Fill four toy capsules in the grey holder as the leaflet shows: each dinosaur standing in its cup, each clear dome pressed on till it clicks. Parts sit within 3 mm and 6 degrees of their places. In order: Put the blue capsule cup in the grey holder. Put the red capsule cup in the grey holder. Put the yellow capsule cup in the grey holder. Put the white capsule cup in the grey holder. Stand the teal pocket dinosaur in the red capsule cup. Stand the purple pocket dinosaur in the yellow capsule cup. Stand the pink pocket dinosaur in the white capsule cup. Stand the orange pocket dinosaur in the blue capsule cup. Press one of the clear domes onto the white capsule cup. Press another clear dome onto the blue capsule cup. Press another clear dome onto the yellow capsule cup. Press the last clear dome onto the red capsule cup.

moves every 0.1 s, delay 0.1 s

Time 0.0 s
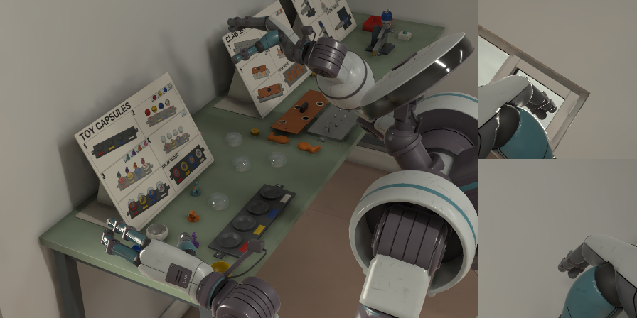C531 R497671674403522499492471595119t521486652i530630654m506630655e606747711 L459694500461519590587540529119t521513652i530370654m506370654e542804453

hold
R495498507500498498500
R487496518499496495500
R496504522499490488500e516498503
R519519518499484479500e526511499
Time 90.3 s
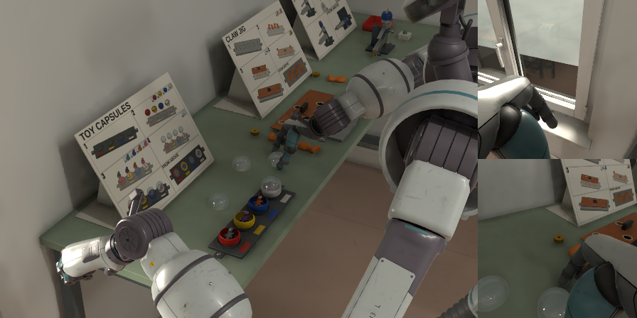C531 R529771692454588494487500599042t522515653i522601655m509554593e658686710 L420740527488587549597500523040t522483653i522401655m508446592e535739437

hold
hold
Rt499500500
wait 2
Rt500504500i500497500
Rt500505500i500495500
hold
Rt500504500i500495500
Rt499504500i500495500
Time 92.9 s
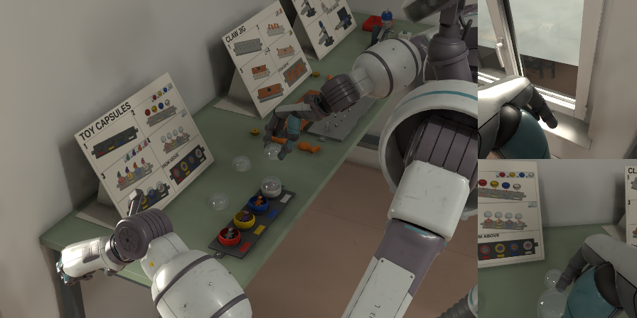C531 R524748663462589473441500581028t522523653i522590655m509554580e660677712 L420740527488587549597500523040t522483653i522401655m508446592e535739437

R484500446499472500500
R485502452499476501500m500501499e477513501
R488503463499481501500
R493503478499488500500
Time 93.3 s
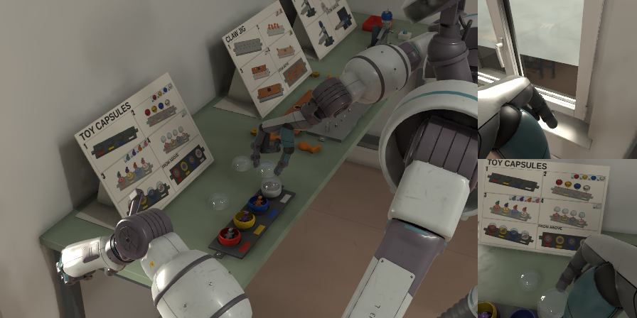C531 R518748641474589462416499554029t522523653i522590655m509555579e651683712 L420740527488587548597500523040t522483653i522401655m508446592e534739437

R497501490
hold
R500500500
hold
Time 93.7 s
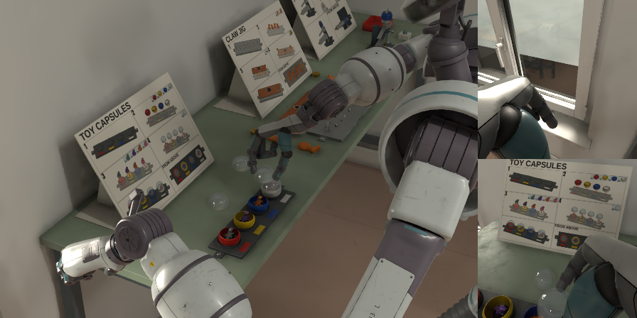C531 R517748637478589459412500548029t522523653i522590655m509555579e647685712 L421740527488587549597500523040t522483653i522401655m508446592e534739437

R498504497
R495510492
R493515487
R491519484
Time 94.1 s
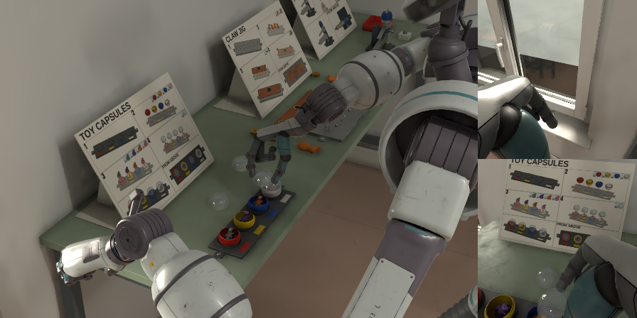C531 R515751635478588459412500548029t522523653i522590655m509555578e646687712 L421740527488587549597500523040t522483653i522401655m508446592e534739437

R492521485
R494521489
R497517494
R499512498
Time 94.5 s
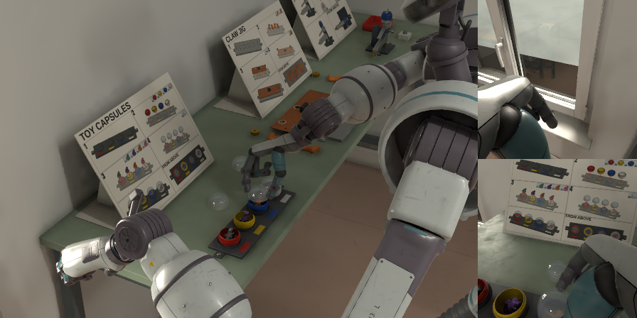C531 R512759629478588459412500548029t522523653i522590655m509555578e640695710 L420740527488587549597500523040t522483653i522401655m508446592e534739437

R500509500
R500508500
R500508500
R500507500
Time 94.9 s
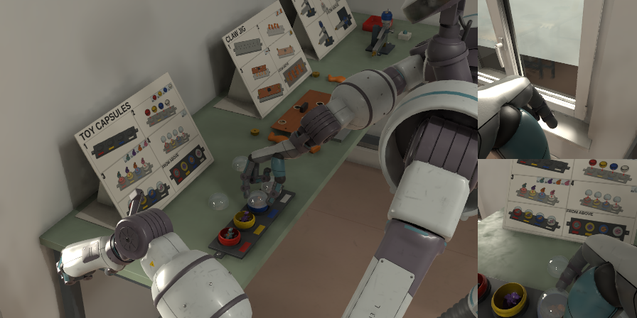C531 R512763629477588459412500548030t522523653i522591655m509555578e640698709 L421740527488587549597500523040t522483653i522401655m508446592e534739437

R500509500
R500511500500500500500
R500512500
R500511500500500499500
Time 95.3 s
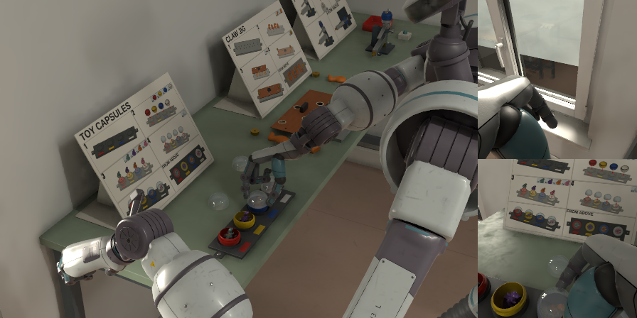C531 R512763629477588459412499548030t523523653i522591655m509555578e640699708 L421740527488587549597500523040t522483653i522401655m508446592e535739437

R500508500e497500500
R499504499e497498501
R499501499
R500499499
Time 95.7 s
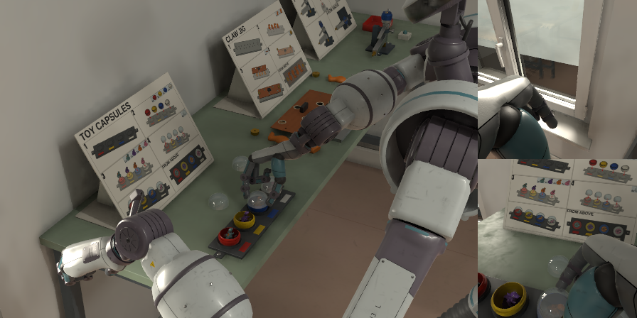C531 R512763629477588459412500548030t523523653i522591655m509555578e640698709 L421740527488587549597500523040t522483653i522401655m508446592e535739437

R500498500500499500500
R500499500500496500500
R500499500500492500500
R500500500500489500500
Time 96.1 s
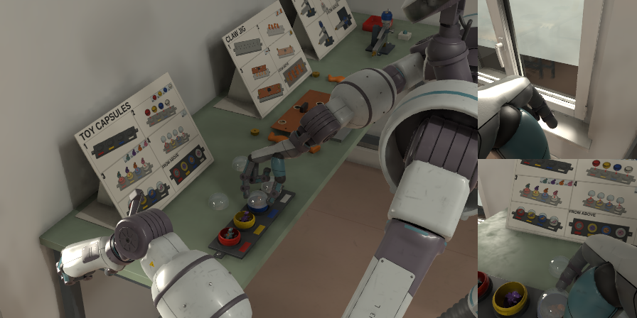C531 R512763629479588458410500544030t522523653i522591655m509555578e640697709 L420740527488587549597500523040t522483653i522401655m508446592e535739437

R499500500500489500500
R499500499500491500500
R500500500499494500500
hold
